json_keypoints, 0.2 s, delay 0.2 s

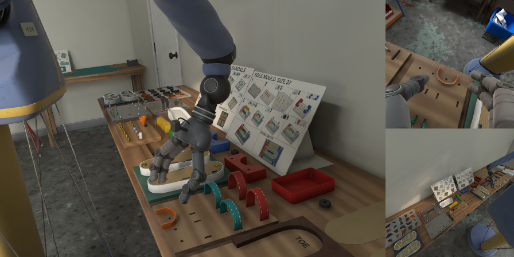R 547 -386 82, -51 -22 -83, -56 82 12, 91, tips 0 -58 177, 15 56 178, -15 56 178. Base. Camera 589 -1138 474, 3 95 -32, 99 -6 -9
{"arm": {"points": [607.7, -359.6, 181.8, 577.5, -432.1, 75.5, 515.6, -340.9, 88.8], "thumb": [0.0, -57.9, 177.0], "index": [15.2, 55.8, 178.2], "middle": [-15.2, 55.6, 178.2]}, "base": [0.0, 0.0, 0.000]}

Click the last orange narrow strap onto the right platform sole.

{"arm": {"points": [614.4, -374.0, 143.3, 559.6, -448.6, 48.8, 513.9, -348.0, 61.4], "thumb": [0.0, -57.4, 177.0], "index": [15.2, 56.4, 178.2], "middle": [-15.2, 56.2, 178.2]}, "base": [0.1, -0.1, 0.000]}
